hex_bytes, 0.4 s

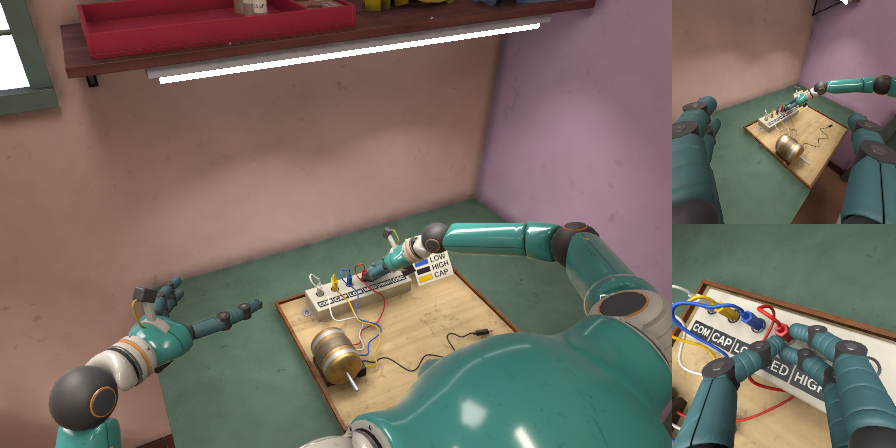R 83 875 1029, -63 72 28, 60 23 77, 0, tips 0 -8 143, 12 13 147, -12 1 143. L -193 539 581, 43 16 89, 90 -14 -41, 126, tips 0 75 145, 12 -74 147, -12 -74 147. Base. Camera 951, 0 57 82, 100 0 0

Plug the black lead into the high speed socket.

7FB8077097F87F87FBE378007BC8118008177F980088C826800800800800800800000800800800800800800800800800800800800
